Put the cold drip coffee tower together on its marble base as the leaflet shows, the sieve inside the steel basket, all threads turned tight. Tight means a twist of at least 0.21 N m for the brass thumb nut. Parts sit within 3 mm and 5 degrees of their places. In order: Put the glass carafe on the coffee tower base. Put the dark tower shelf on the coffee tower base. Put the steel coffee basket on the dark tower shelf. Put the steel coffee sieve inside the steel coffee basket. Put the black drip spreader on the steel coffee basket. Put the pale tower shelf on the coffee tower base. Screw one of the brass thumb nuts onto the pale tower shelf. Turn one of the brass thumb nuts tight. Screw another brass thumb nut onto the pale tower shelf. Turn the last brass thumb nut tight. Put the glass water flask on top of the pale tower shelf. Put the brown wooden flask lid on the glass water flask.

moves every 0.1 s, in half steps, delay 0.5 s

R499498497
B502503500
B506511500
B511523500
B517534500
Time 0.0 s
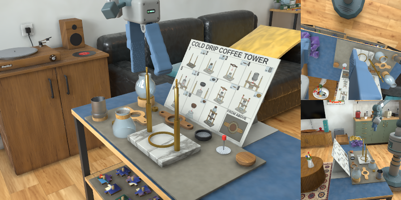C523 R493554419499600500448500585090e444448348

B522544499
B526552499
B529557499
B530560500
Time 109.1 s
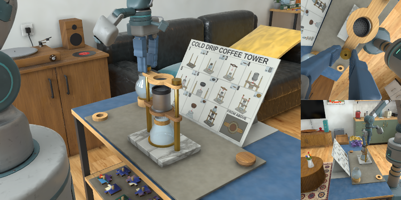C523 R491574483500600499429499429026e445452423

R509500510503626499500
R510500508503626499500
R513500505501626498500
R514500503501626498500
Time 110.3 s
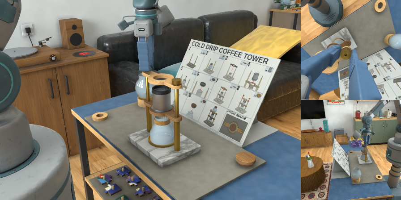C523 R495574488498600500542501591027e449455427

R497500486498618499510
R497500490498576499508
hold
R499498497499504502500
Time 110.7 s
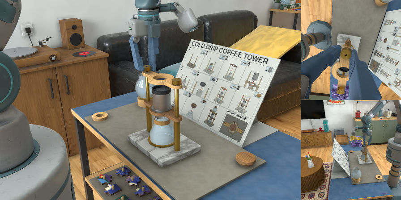C523 R497574486499600500597501524026e449454425

hold
R500496496500500500500
R502496496
hold
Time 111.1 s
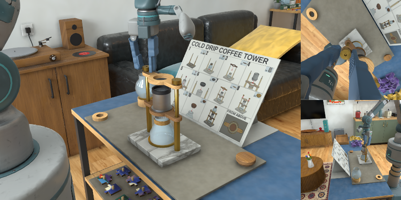C523 R497575484500600500591500459036e448454424

hold
hold
R498496504500450500500
R500496511501400498500
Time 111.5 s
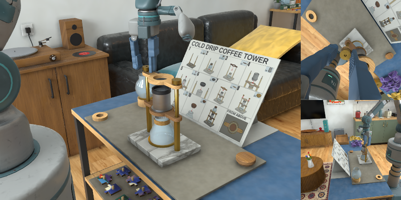C523 R497575484499600500591501458035e449454424

R498496514501376498500
R497498514501376498500
R493498512501374498500
R491496511503374497500
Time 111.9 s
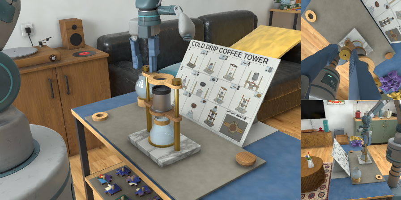C523 R497574484499600500592501460035e449454425

R488496508503376499500
R485496505503376499500
R482498501503376499500
R481496499504374502500
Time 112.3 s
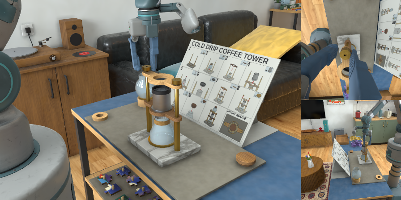C523 R497574487500600500590500544035e449455426

R483496495502374501500
R486498492502376501500
R486498488501376503500
R487496484501376503500
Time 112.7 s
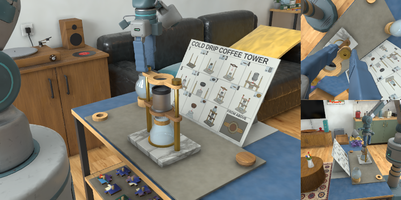C523 R495574489500600502533498595035e448454426

R490496483501374503500
R492496482501374503500
R499498482498376504500
R503498482499376502500
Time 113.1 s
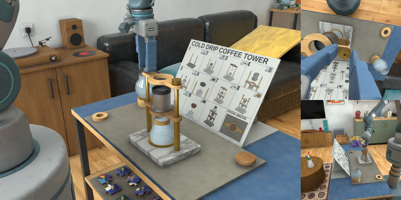C523 R491574488498600503438496578035e446453425

R506498481497376501500
R508496481497374501500
R511496485497374501500
R515498489497376501500
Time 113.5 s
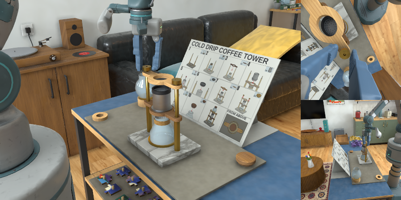C523 R489574485494600501400494500035e446453424

R516498492497376501500
R517498496498376499500
R514496502499376497500
R511496505499384497485
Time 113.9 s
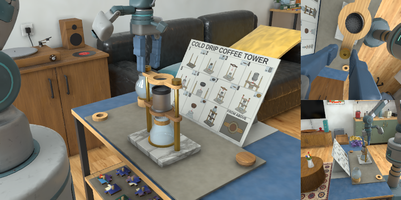C523 R491574483495600496429493430035e447453424

R507498505499424497500
R502498501498470499500
hold
hold
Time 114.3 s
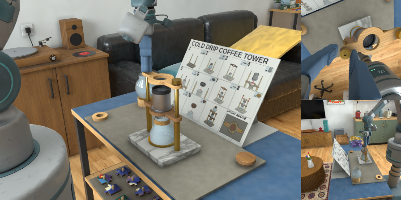C523 R495574481500600492520493402035e447454425

hold
R498498499503508499500
R493498495503550499500
R487498495502596501500
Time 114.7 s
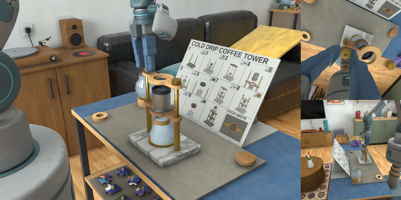C523 R496574482504600492561491421027e447454426

R484498496500620500500
R484498498502624501500
R484498502502626501500
R485498505501626503500
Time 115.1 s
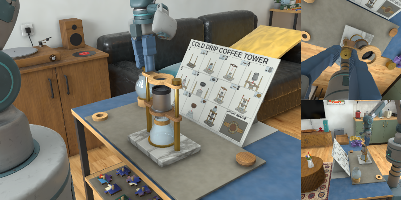C523 R496574482504600493557491418026e446454425

R486498507502624501500
R490498509502624501500
R493498512502626501500
R495498513502626501500
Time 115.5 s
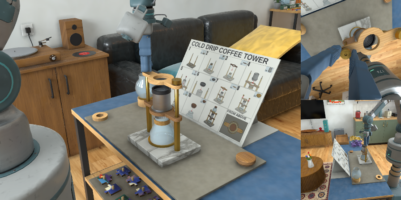C523 R493574482498600491477491403026e447454426

R499498513502624501500
R502498512503624499500
R504498510503624499500
R507498509503626499500
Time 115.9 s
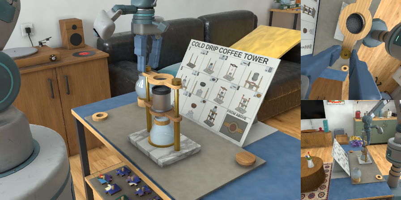C523 R490574484492600495410490457026e448454426

R510498506500626500500
R511498505500624500500
R513498501501624498500
R513498499501624498500
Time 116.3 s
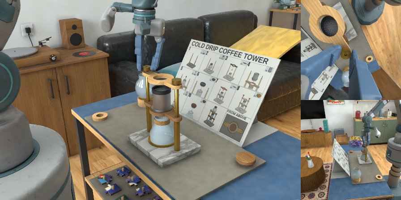C523 R490574487491600503410491543026e448454424

R513498495501626498500
R512498492501626498500
R511498489500626500500
R508498486500624500500
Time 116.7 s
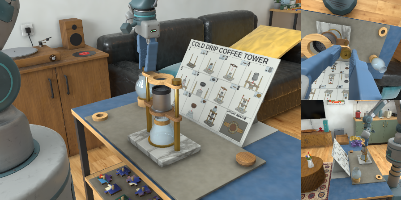C523 R493574489496600508477491597026e447453423

R504498484500624500500
R502498484498626499500
R499498482498626499500
R496498483500616500510
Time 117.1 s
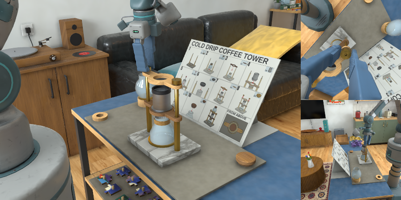C523 R496574488504600507552492585026e446453423

R496498490500576500508
hold
hold
hold
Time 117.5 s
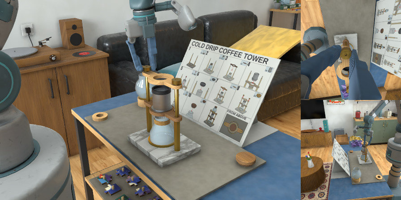C523 R497574486508600501599492513026e446453424

R499498497
R502496496
hold
R501496498500500500500
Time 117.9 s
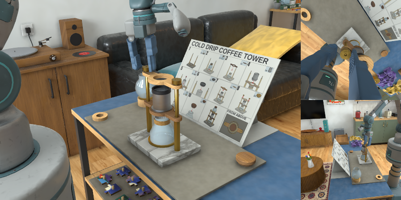C523 R497574484507600497590492458034e446453425

R499498497
hold
hold
hold
R500498504500450500500
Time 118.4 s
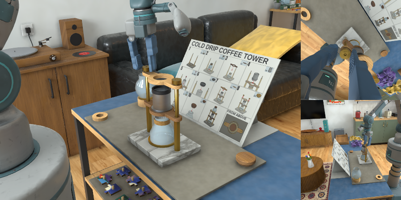C523 R497574484507600496591492459035e446453425

R502498512500402500500
R500496515500376500500
R497496514500374500500
R493496512502374501500
R491498511502374501500
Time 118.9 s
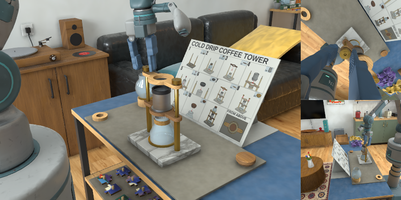C523 R497574484507600497595492469035e446453425

R487498510502376501500
R484498507502376501500
R482496501502376501500
R481496499502374501500
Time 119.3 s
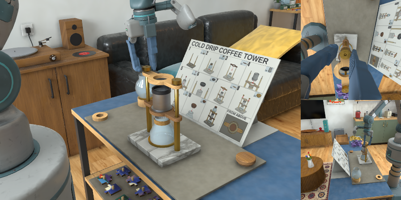C523 R497574487506600504584493554035e446453424

R483498495502374501500
R484498491500374500500
R486498488500376500500
R486498486499376502500
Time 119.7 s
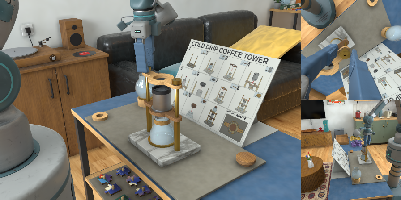C523 R494574489500600508511492599035e447453424

R490498483499374502500
R493498480499374502500
R498498480500376500500
R501498481500376500500
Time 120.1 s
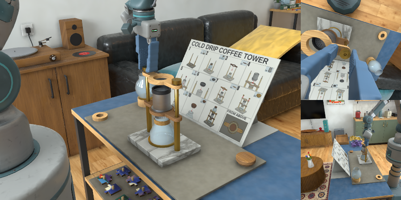C523 R491574488494600506430491571035e447453424

R506498481500374500500
R509498482498374499500
R512498486498376499500
R513496490498376499500
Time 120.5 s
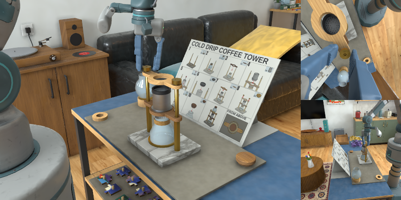C523 R490574485491600500400491501035e448454425

R516496493500376500500
R517498496500376500500
R515498500501376498500
R511498505499384497485
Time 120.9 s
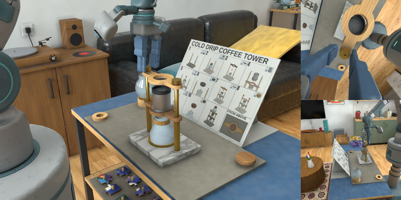C523 R491574482495600493446491416035e448454425

R507496505499424497500
R502498501500470500500
hold
R499498497500510500500
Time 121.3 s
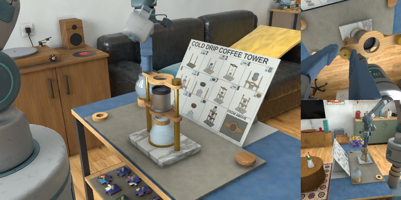C523 R495574481500600492520492402035e447454425

R495498496501550498500
R490498494501596498500
R484498496500622500500
R484498498500626500500
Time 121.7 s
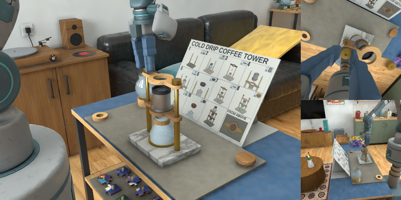C523 R496574482504600493561492421026e447454425

R485498500502626501500
R486498503502626501500
R487498505501626503500
R490498509502626501500
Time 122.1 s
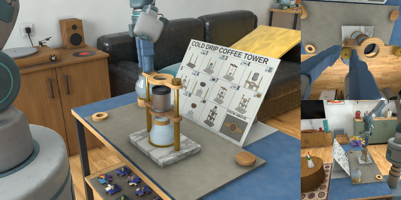C523 R494574482501600491510491401026e447454426

R492498510502626501500
R495498511502626501500
R499498513502626501500
R502498512502624501500
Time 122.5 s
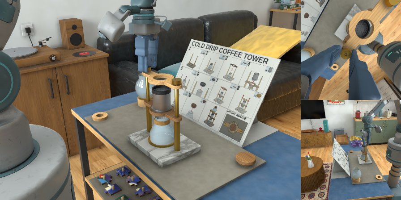C523 R491574483494600493429491430026e448454426

R504498510503624499500
R507498509501626498500
R510498506500626500500
R511498505500624500500
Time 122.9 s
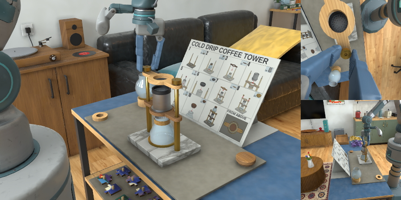C523 R490574486490600500401491512026e448454425

R513498501501624498500
R513498499501624498500
R513498495501626498500
R512498492501626498500
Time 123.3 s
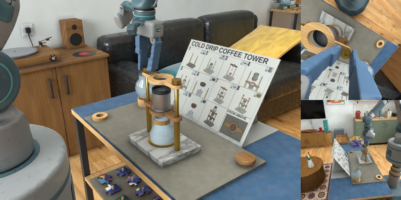C523 R492574488494600507447491584026e448453424

R509498489501626498500
R507498488500624500500
R504498484500624500500
R502498484500626500500
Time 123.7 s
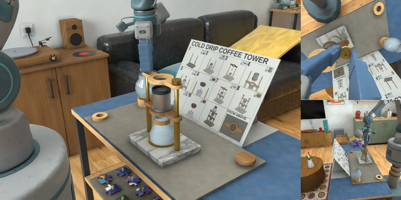C523 R495574489500600508521492597026e447453423

R498498484498626499500
R497498486498616499510
R497498490500576500509
R498498495500530500500
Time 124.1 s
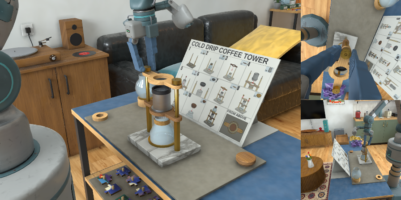C523 R497574486507600503593492535026e446453424

hold
hold
R499496497
R502496496
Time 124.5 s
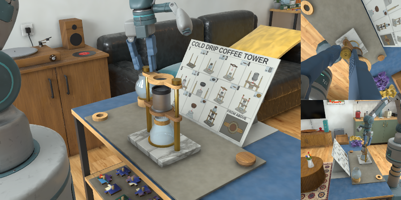C523 R497574484507600497591492460036e446453425

R502496496500500500500
hold
R499498497
hold
R498498499500492500500
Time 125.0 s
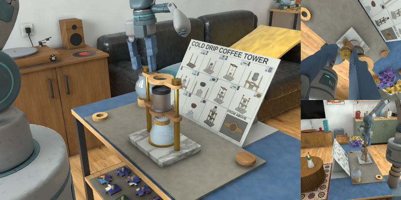C523 R497574484507600496591492459035e446453425

R500498504500450500500
R503498510500406500500
R501498513500380500500
R497496514500376500500
R492496514502374501500
R488496513502374501500
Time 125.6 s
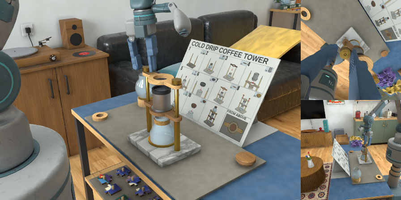C523 R497574484507600496591492460035e446453425

R487498510502374501500
R484498507502376501500
R484498502502376501500
R482498497502374501500
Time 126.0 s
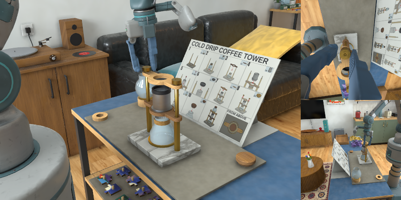C523 R497574487507600503590493544035e446453424

R483496493502374501500
R484496491500376500500
R485498489499376502500
R486498486499374502500
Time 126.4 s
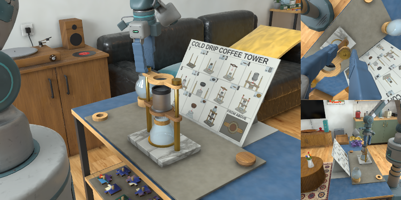C523 R495574489502600507533492594035e446453424

R491498481499374502500
R493498480500376500500
R497498481500376500500
R501498481499374502500
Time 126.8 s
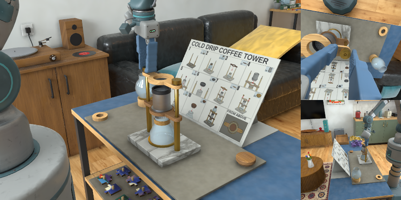C523 R492574489495600507447491585035e447453424

R506498481497374501500
R509498482498376499500
R512498486500376500500
R513498488500376500500
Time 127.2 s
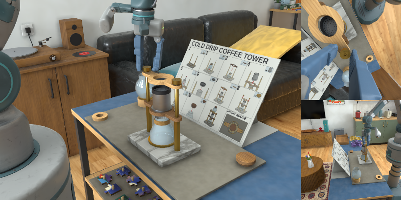C523 R490574485491600500400491501035e448454425

R516498493500376500500
R515496495499374497500
R514496502501374498500
R511498505500384500485
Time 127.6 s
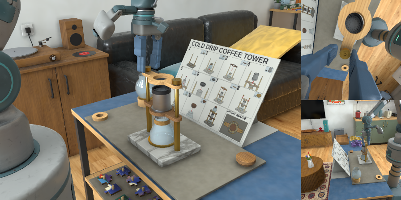C523 R491574482494600493437491423035e448454425

R507498505500426500500
R504498502501470498500
R500498500
R498498499501510498500
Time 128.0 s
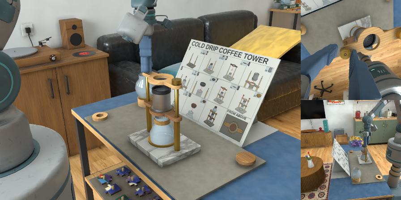C523 R494574481501600491521491403035e447454425

R495498496500552500493
R490498494500596500504
R486498497500622500500
R486498498500628500500
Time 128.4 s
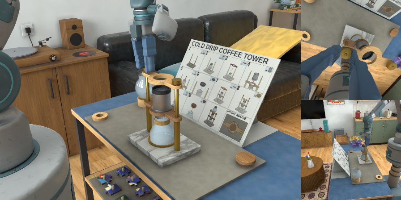C523 R496574482504600493561492421026e447454425

R485498500500628500500
R486498503500628500500
R489498506502626501500
R490498509502628501500
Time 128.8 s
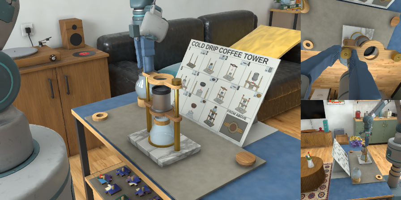C523 R494574482501600491522491403026e447454426

R494498510502628501500
R495498511502628501500
R498498510502626501500
R502498512500626500500
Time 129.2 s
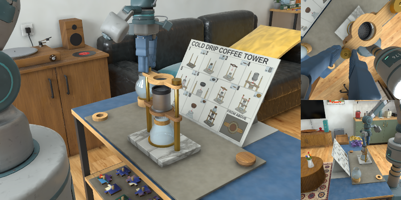C523 R491574483494600493438490422026e448454426

R504498510500626500500
R507498509501626498500
R508498506501626498500
R511498505501626498500
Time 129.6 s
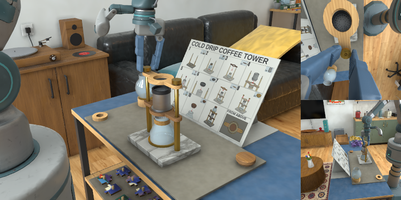C523 R490574486490600500400490500026e448454425

R511498500501626498500
R512498498501624498500
R511498494500624500500
R510498491500626500500
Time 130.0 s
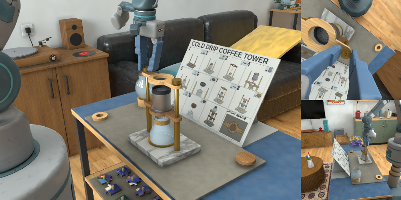C523 R492574488493600506437491577026e448453424

R509498489500626500500
R507498488500626500500
R503498486500626500500
R502498486498626499500
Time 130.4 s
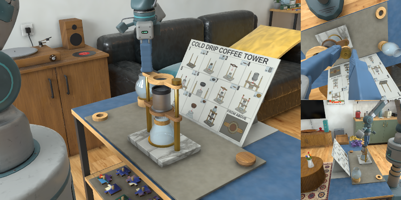C523 R495574489501600508521492597026e447453423

R498498484498624499500
R497498486500616500510
R497498490500576500509
hold
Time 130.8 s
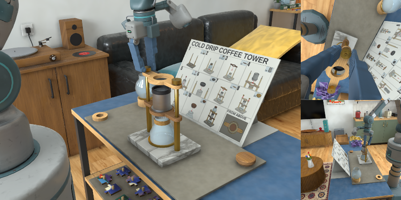C523 R497574487507600504589492544026e446453424

hold
R496498498500500500500
R499496497500500500500
R500496496
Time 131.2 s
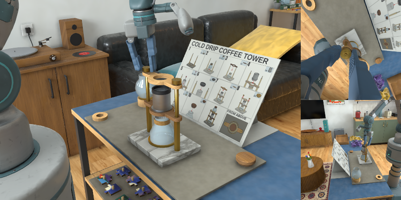C523 R497574484507600497593492463026e446453425

hold
hold
hold
R502498505500450500500
R502498512500400500500
